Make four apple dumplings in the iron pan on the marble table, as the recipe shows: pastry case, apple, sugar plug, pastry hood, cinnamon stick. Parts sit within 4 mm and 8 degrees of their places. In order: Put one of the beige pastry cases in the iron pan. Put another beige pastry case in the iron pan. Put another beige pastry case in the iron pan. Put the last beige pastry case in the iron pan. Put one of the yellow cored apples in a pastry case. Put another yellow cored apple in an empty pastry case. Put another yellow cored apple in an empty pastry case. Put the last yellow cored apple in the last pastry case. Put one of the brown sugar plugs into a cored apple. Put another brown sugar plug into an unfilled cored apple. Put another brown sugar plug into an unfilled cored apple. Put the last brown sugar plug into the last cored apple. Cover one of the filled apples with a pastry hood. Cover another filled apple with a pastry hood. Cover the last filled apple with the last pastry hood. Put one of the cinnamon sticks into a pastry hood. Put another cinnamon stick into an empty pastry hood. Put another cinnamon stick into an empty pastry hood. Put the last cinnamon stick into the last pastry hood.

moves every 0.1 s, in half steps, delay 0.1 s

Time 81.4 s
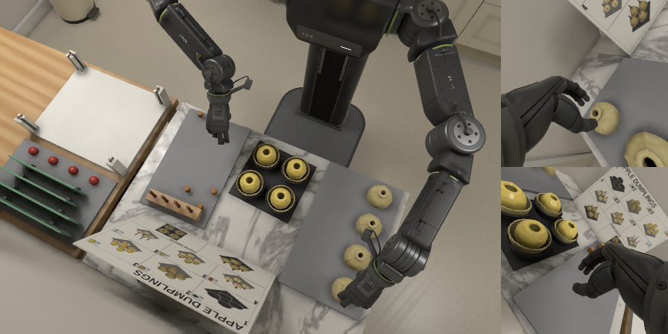C568 R468734371499600499490499400024t513521605i520558605m505557605r491533555l482533550e428667454 L550735261500600500571500570034t512484605i520438605m505438605r492466556l482467551e606687339

R411504606
R416510602
R434522581502500499500
R454532558
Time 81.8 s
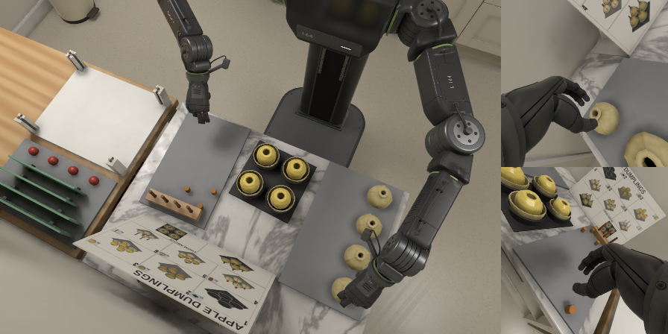C568 R452735389500600500490499400024t513521605i520558605m505557605r491533555l482533550e429677482 L550735261500600500571500570034t512484605i520438605m505438605r492466556l482467551e606687339

R475530531
R488520515
hold
R501504502
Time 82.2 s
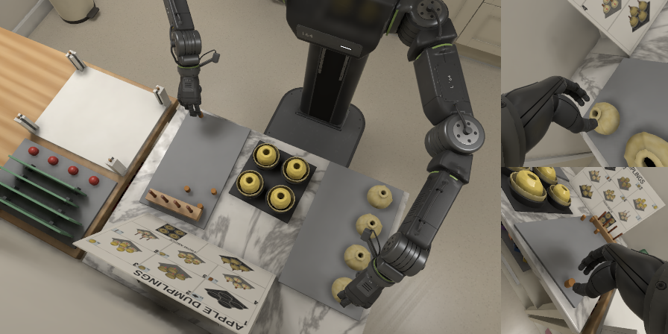C568 R446739396500600500490500400024t513521605i520558605m505557605r491533555l482533550e433681491 L550735261500600500571500570034t512484605i520438605m505438605r492466556l482467551e606687339

hold
hold
hold
hold
hold
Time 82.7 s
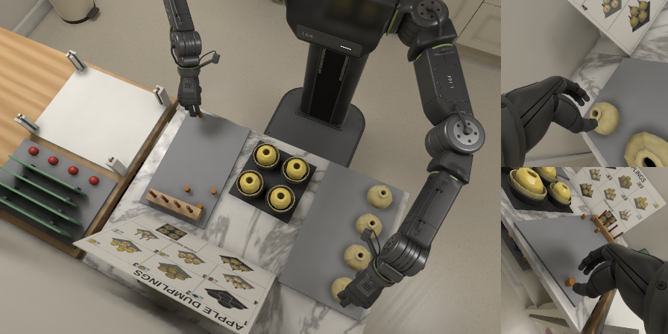C568 R446740396500600500490500400024t513521605i520558605m505557605r491533555l482533550e433681491 L549735261500600500571500570034t512484605i520438605m505438605r492466556l482467551e606687339

hold
R503500501
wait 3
R502512503
R502526503
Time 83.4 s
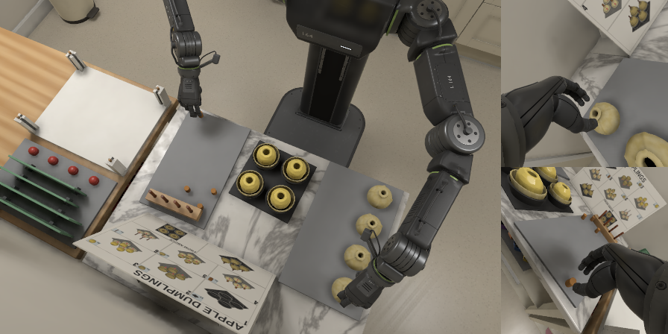C568 R446740396500600500490500400024t513521605i520558605m505557605r491533555l482533550e433681491 L550735261500600500571500570034t512484605i520438605m505438605r492466556l482467551e606687339

R502534503
R501530502
R501522502
R501514502
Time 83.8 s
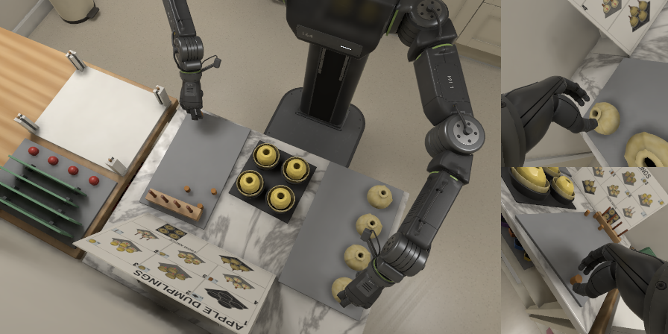C568 R446746396500600500490500400024t513521605i520558605m505557605r491533555l482533550e432681490 L549735261500600500571500570034t512484605i520438605m505438605r492466556l482467551e606687339

hold
R501504502t500503500i500497500m500497500
Rt500505500i500495500m500495500
R501502502t500505500i500495500m500495500
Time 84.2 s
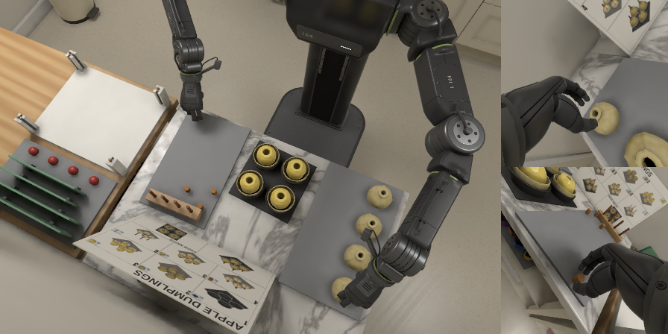C568 R446747396500600500490500400021t513523605i520556605m505556605r491533555l482533550e432681489 L550735261500600500571500570034t512484605i520438605m505438605r492466556l482467551e606687339

Rt500505500i500495500m500495500
Rt500505500i500495500m500495500
Rt500502499i500499499m500499499
Rt500506498i499498499m500498498r500500499l500500499
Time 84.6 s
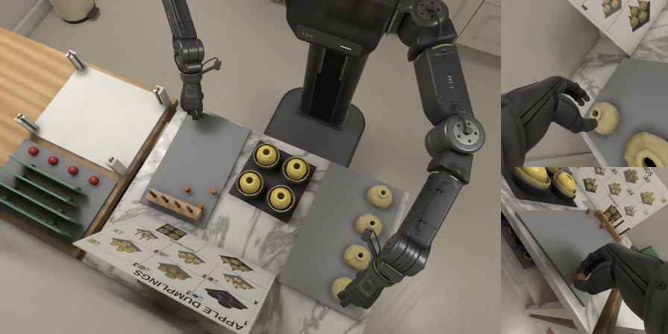C568 R446748396500600500490500400011t513527605i520550606m505551606r491533555l482533550e432681489 L550735261500600500571500570034t512484605i520438605m505438605r492466556l482467551e606687339

Rt501511496i499497498m500496497r500500497l500500498
R501496502t501510497l501500498
R501482502t500507498i500497499m500496499l501500498
R504462499r500500498l501500498
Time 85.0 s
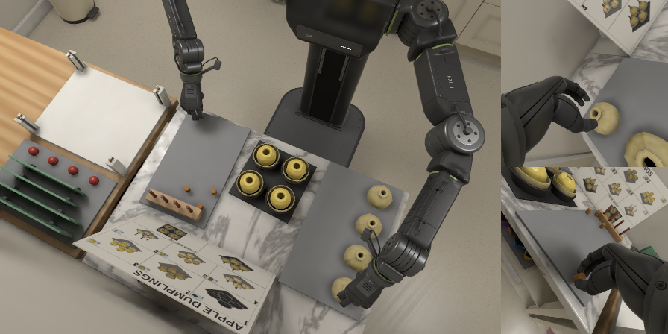C568 R446747396500600500490500400010t513529604i520550605m506551605r492533553l482533548e432681489 L549735261500600500571500570034t512484605i520438605m505438605r492466556l482467551e606687339

R512434492r500500498l500500498
R522416479r500500498l500500498
R542422454
R561442429t501508498i499496499m499495498r500500498l500500498
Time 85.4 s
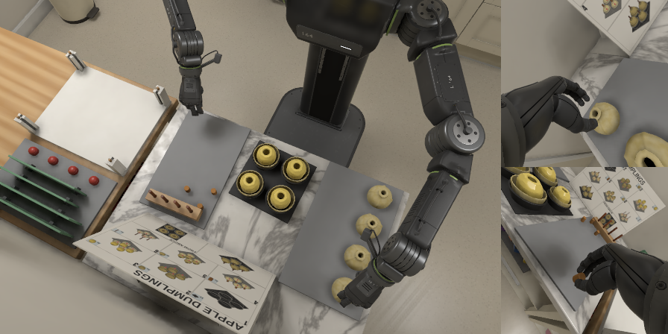C568 R448736394500600500490500400010t513529604i520550605m506552605r492533551l482533546e432680490 L550735261500600500571500570034t512484605i520438605m505438605r492466556l482467551e606687339

R576466412t501506498i499497499l500501498
R584484405t501508498r500501498e475468356
R586494405t500509497i499496499m500495498
R586496405t500510497m500495498l500501499
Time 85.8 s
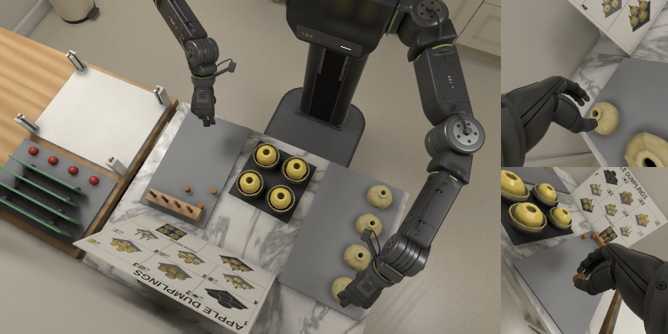C568 R461731379500600501490501400010t513528604i520550605m505551605r492534549l482534544e427674471 L549735260500600500571500570034t512484605i520438605m505438605r492466556l482467551e606687339

R586498405i499495499r500501499
R585498404m500494498
R585500404r500501499e535490360
R585498404e547490364
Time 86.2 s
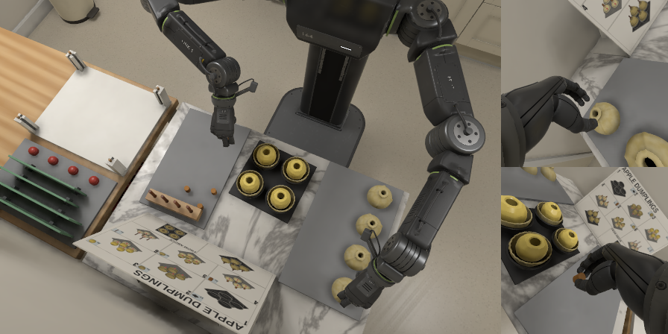C568 R475731362500600501490501400009t513529604i519550605m505551605r492535547l482535543e428671445 L550735261500600500571500570034t512484605i520438605m505438605r492466556l482467551e606687339

R585498404e554490374
R585498404e561500381
R584498402e568504389
R583498403e574506397
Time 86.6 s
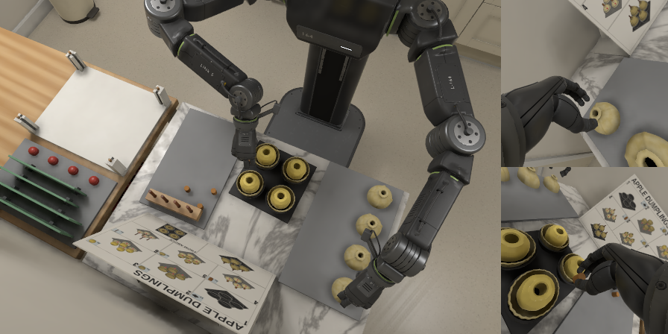C568 R490731345500600501490501400009t513529604i519550605m505551605r492535547l482535543e437669423 L550735260500600500571500570034t512484605i520438605m505438605r492466556l482467551e606687339

R582500406e579504405
R578500411
R565502424
R550506441
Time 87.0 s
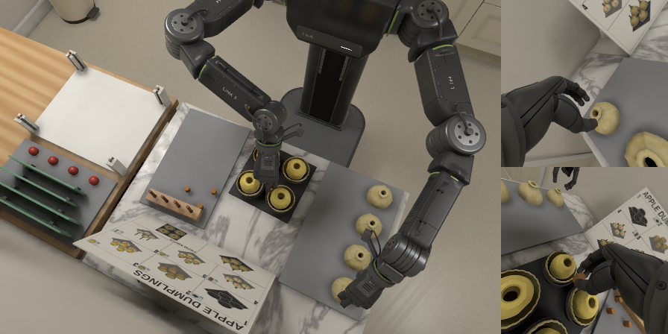C568 R504731329500600501490501400009t513529604i519550605m505551605r492535547l482535543e451670406 L550735260500600500571500570034t512484605i520438605m505438605r492466556l482467551e606687339

R528508465
R510508486
Rt500509498i500496499m500495498r499501500
R497504502t500507498i500497499m500496498
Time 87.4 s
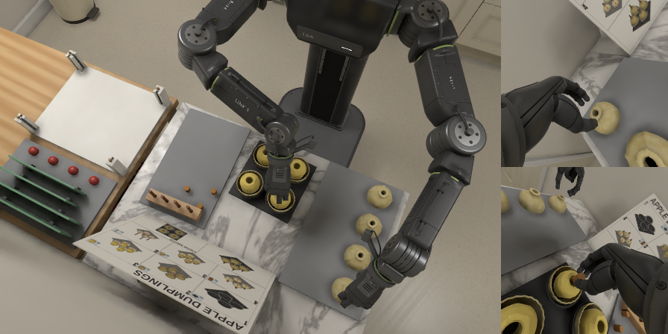C568 R510732323500600501490501400009t513529604i519550605m505551605r492535547l482535543e458672399 L550735260500600500571500570034t512484605i520438605m505438605r492466556l482467551e606687339

Rr500501500
hold
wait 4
R496498505
hold
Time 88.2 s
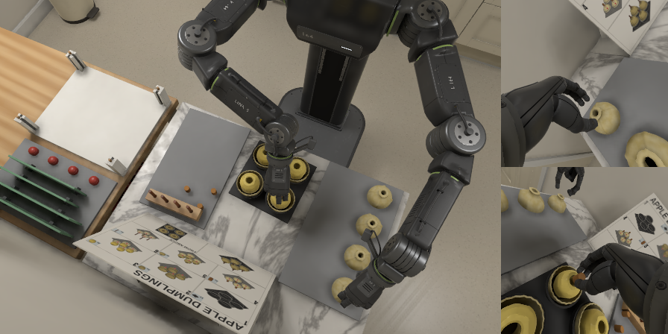C568 R509733323500600500490500400010t513528604i520550605m505551605r492536547l482535543e458673399 L550735260500600500571500570034t512484605i520438605m505438605r492466556l482467551e606687339

hold
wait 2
R498500501
R498504501
R498510501
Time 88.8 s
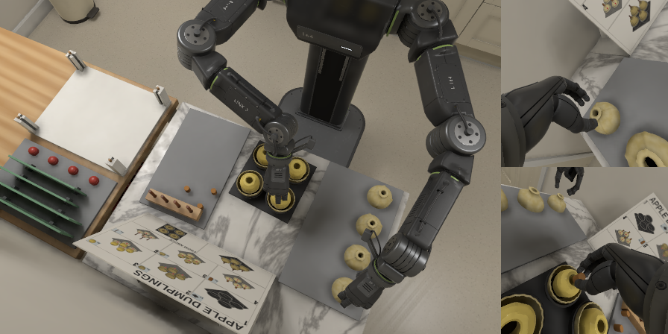C568 R509733323500600500490500400010t513528604i520550605m505551605r492536547l482535543e458672399 L550735260500600500571500570034t512484605i520438605m505438605r492466556l482467551e606687339

R499516503
R499518503
R499516503
R499512503
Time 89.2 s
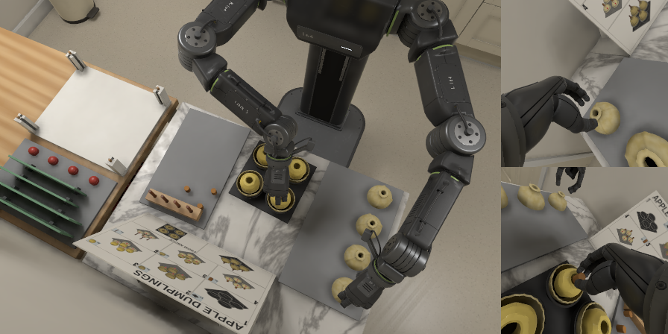C568 R509735323500600500490500400010t513528604i520550605m505551605r492536547l482535543e458674399 L550735260500600500571500570034t512484605i520438605m505438605r492466556l482467551e606687339

Rt500505498i500498499m500497498
R499504503t500502500i500499500m500499500
Rt500499500i500501500m500501500
Rt500499500i500502500m500501500
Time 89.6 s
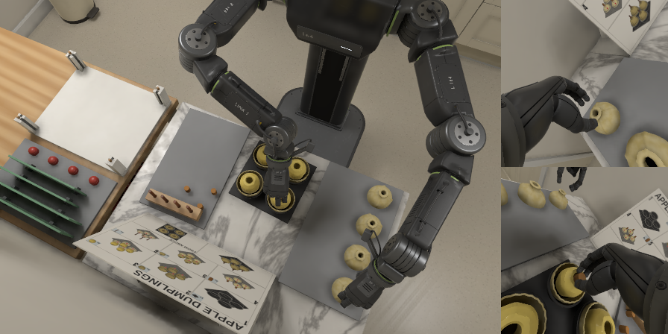C568 R509737323500600500490500400010t513528604i520550605m505551605r492536547l482535543e458675399 L550735260500600500571500570034t512484605i520438605m505438605r492466556l482467551e606687339

Rt500498500i500502500m500502500
Rt500498500i500503500m500503500
Rm500502500
Rr500500501l500499502
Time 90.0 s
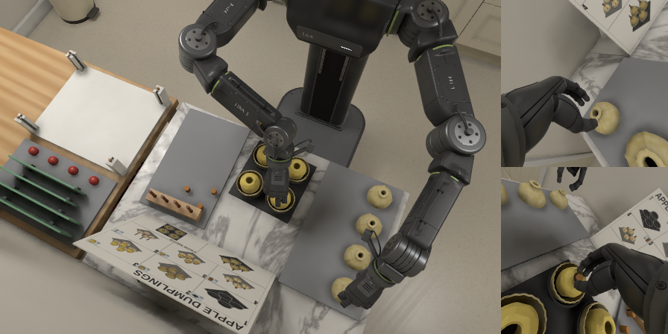C568 R509737323500600500490500400015t512526605i520552605m505554605r492536547l482535543e458675399 L550735260500600500571500570034t512484605i520438605m505438605r492466556l482467551e606687339

R495498503t500499500r500500503l500498504
R482490505i500501500r500499503l500499503
R462482508r500498506e481486515
R432480513l501500501e461482532
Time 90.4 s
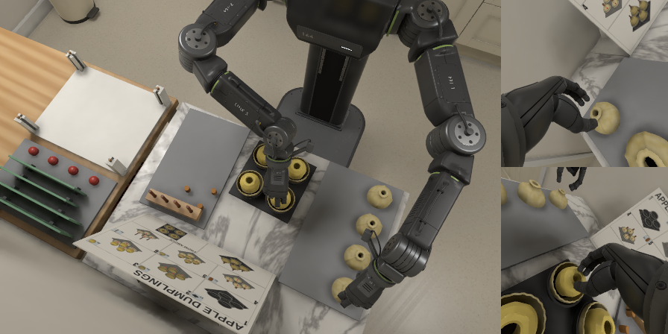C568 R508737323500600500490500400017t512524604i520554605m505555605r492536550l482533546e458675399 L550735260500600500571500570034t512484605i520438605m505438605r492466556l482467551e606687339

R406486516t500497500i500503500m500503500
R386490519r500500502l500500501
R377496520l500500501
R376498521l500500501e445502562
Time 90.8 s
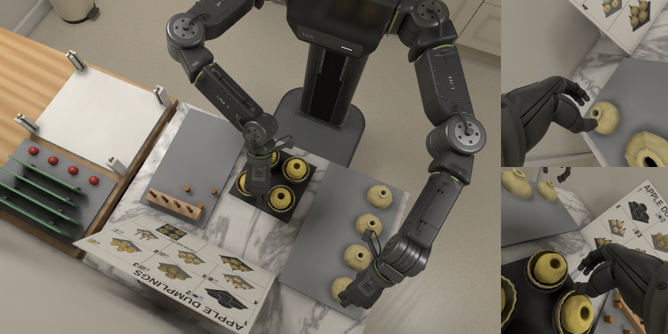C568 R494734325500600500490500400022t512522605i520557605m505557605r492534555l482533547e449673406 L550735260500600500571500570034t512484605i520438605m505438605r492466556l482467551e606687339

R376500521l500500501e451502561
R377504520l500500501e459500555
R383510519l500500501
R410520516l500500501
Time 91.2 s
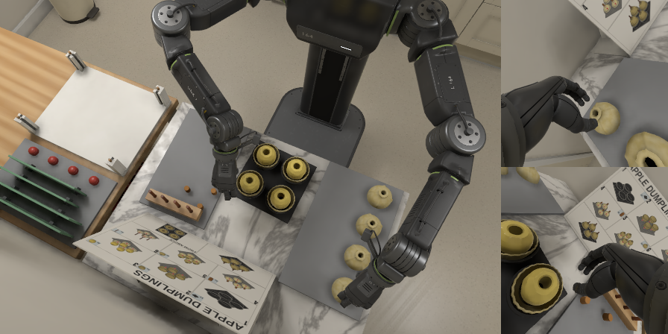C568 R473734328500600500490500400023t512522604i520557605m505558605r492534555l482533548e440673417 L550735260500600500571500570034t512484605i520438605m505438605r492466556l482467551e606687339

R438528512l500500501
R469528508
R488520503
hold
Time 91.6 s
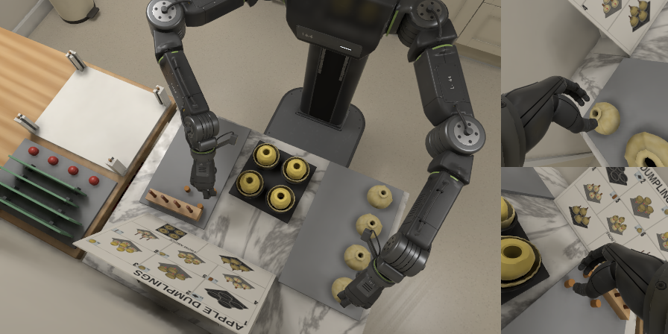C568 R460739330500600500490500400023t512521604i520557605m505558605r492534555l482533549e437675422 L550735260500600500571500570034t512484605i520438605m505438605r492466556l482467551e606687339

R501504502
hold
hold
hold
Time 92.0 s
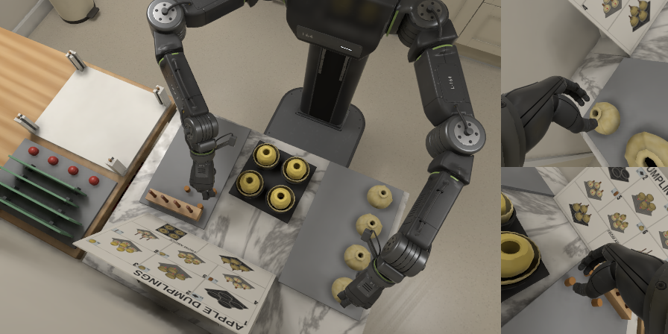C568 R460740330500600500490500400023t512521604i520557605m505558605r492534555l482533549e437676422 L550735260500600500571500570034t512484605i520438605m505438605r492466556l482467551e606687339

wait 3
R502500503
hold
hold
R501498502
hold
hold
R501514502
R501528502
R501534502
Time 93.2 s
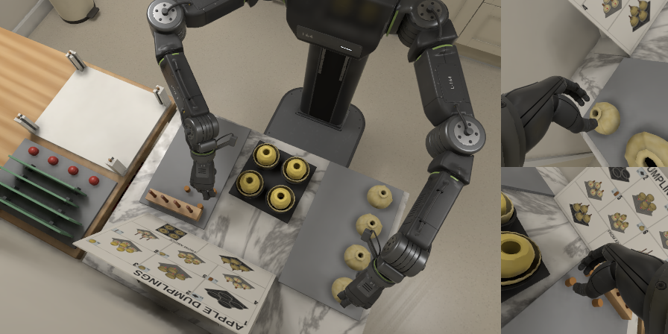C568 R460741330500600500490500400023t512521604i520557605m505558605r492534555l482533549e437676422 L550735260500600500571500570034t512484605i520438605m505438605r492466556l482467551e606687339

R499528503
R501520504
R502514503
R501508502
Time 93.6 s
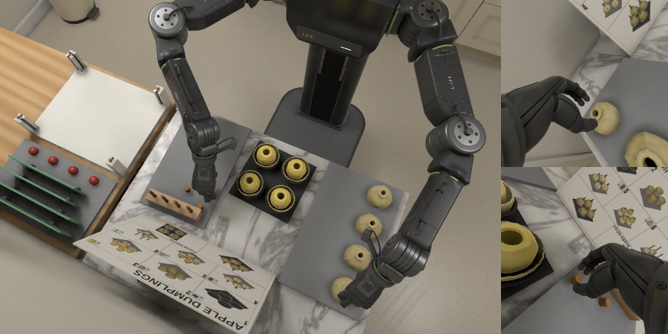C568 R460746330500600500490500400023t512521604i520557605m505558605r492534555l482533549e437679421 L550735260500600500571500570034t512484605i520438605m505438605r492466556l482467551e606687339

R501504502t500503500i500498500m500497500
R501502502t500505500i500496500m500495500
R501502502i500496500m500495500
Rt500505500i500495500m500495500
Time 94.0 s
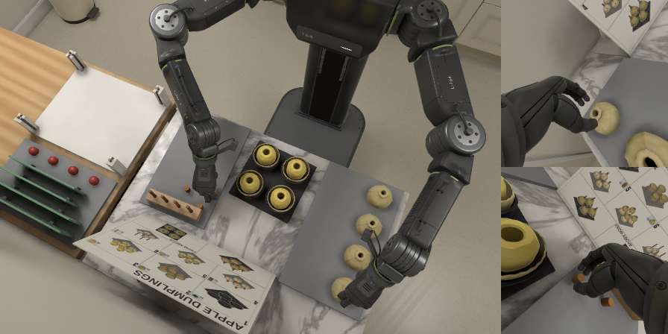C568 R460747330500600500490500400019t512524604i520556605m505555605r492534555l482533549e438680421 L550735260500600500571500570034t512484605i520438605m505438605r492466556l482467551e606687339

Rt500504500i500495500m500495500
Rt500505500i500495500
Rt500503499i499500500m500499499
Rt501507497i499499499m500497498r500500499l501500499
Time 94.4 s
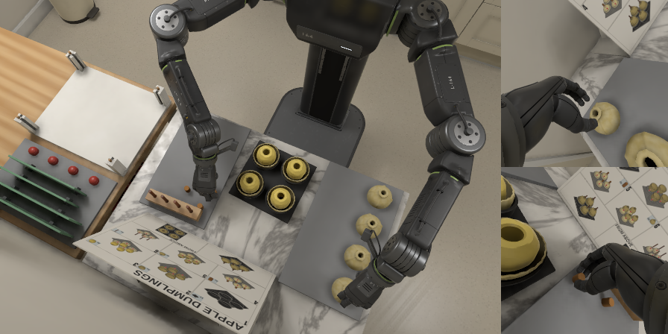C568 R460748330500600500490500400011t512527605i521550605m506551606r492534555l482533549e438680421 L550735260500600500571500570034t512484605i520438605m505438605r492466556l482467551e606687339

R499496503t501511496i499497498m499495497r500500497l501500498
R499482503t501508498m499496498
R502462503m500495498l500500498
R510436505t500507498r500500498l500500498e499464503
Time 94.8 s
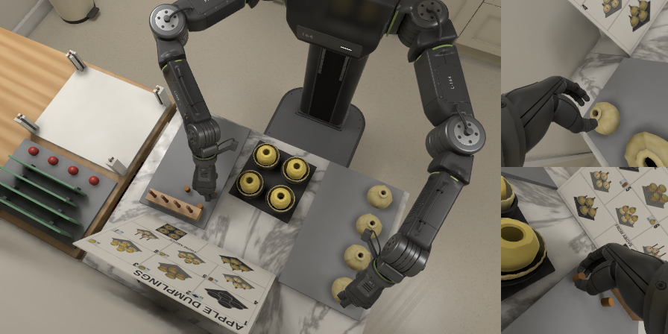C568 R460747330500600500490500400009t513529604i520551605m505551605r492534553l482533548e438680421 L550735260500600500571500570034t512484605i520438605m505438605r492466556l482467551e606687339

R524418508r500500498 Le492496498
R554420513
R583436518t500509497r500500498l500501498
R605464522t500510497i499496499m499494498r500500498
